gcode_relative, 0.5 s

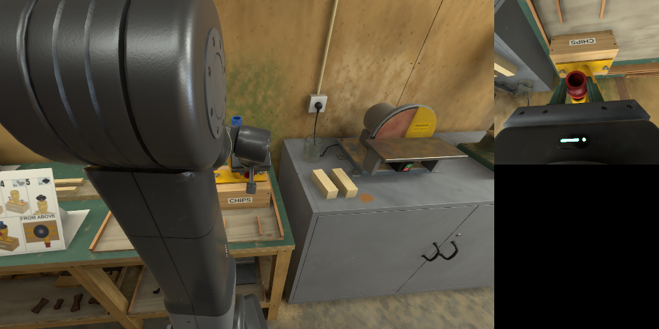R 439 -188 283, 56 -12 -82, 21 98 0, 36. Base. Camera -87 -25 729, 76 -23 -60, -29 -96 0

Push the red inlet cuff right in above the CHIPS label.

G91 G1 X11.8 Y-1.9 Z0.3 A0.0 B0.0 C0.0 S0.0
